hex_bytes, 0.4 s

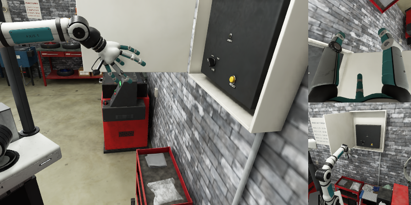R -100 249 832, 64 65 40, -8 -46 88, 140, tips 0 -70 154, 77 -25 151, 48 67 150, -48 67 150, -78 -24 150. Camera 1823, 2 44 90, 100 -5 0

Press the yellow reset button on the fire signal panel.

800800800800800800BF2800B316BC6718A18017006AB81290A6B781298B8AF812
